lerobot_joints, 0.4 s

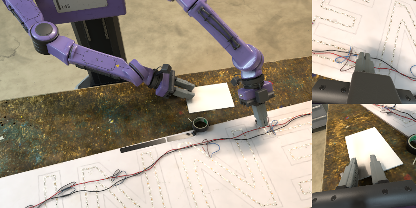R joints 78 -21 79 45 113 21 -41, 515 354 22, 19 87 -45, 98 -21 0, 29. L joints 116 12 -35 58 72 -36 -42, 703 548 57, 62 16 -77, 25 -97 0, 1. Torso joints 631. Camera 1245 199 978, -59 2 -81, 13 99 -7
{"right_j1.pos": 78.4, "right_j2.pos": -20.7, "right_j3.pos": 79.3, "right_j4.pos": 45.4, "right_j5.pos": 113.4, "right_j6.pos": 20.5, "right_j7.pos": -40.6, "right_grip.pos": 31, "left_j1.pos": 115.6, "left_j2.pos": 12.2, "left_j3.pos": -34.6, "left_j4.pos": 58.4, "left_j5.pos": 72.5, "left_j6.pos": -35.9, "left_j7.pos": -42.0, "left_grip.pos": 1, "t1.pos": 631.1}

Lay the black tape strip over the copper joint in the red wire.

{"right_j1.pos": 77.9, "right_j2.pos": -21.6, "right_j3.pos": 79.2, "right_j4.pos": 43.7, "right_j5.pos": 113.5, "right_j6.pos": 21.8, "right_j7.pos": -41.8, "right_grip.pos": 31, "left_j1.pos": 109.4, "left_j2.pos": 13.4, "left_j3.pos": -34.3, "left_j4.pos": 50.5, "left_j5.pos": 71.7, "left_j6.pos": -36.5, "left_j7.pos": -37.6, "left_grip.pos": 0, "t1.pos": 630.0}
